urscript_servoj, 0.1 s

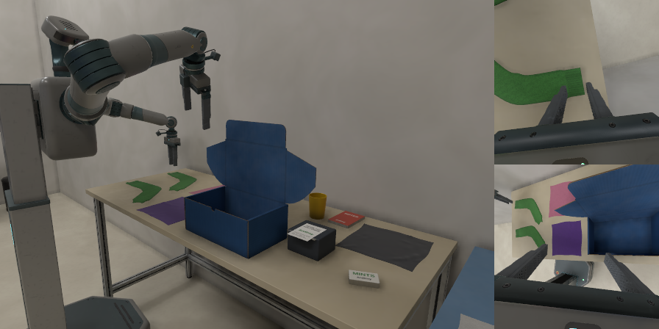R joints 48 108 -25 123 129 -80 30, 374 -441 436, 25 39 -89, -2 -91 -41, 128. L joints 82 47 -99 75 89 -74 30, 684 409 70, 0 0 -100, -4 100 0, 43. Torso joints 757. Base. Camera -204 -1446 528, 61 76 -23, 78 -62 0
servoj([0.8417, 1.8861, -0.4303, 2.1458, 2.2527, -1.3984, 0.5152]) # right
rq_move(0) # right
servoj([1.4254, 0.8266, -1.7209, 1.3008, 1.5455, -1.2960, 0.5202]) # left
rq_move(169) # left
set_torso([0.757])
set_base([0.000, 0.000, 0.0000])

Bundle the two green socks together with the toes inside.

servoj([0.9732, 1.8437, -0.5180, 2.1517, 2.2730, -1.3908, 0.5095]) # right
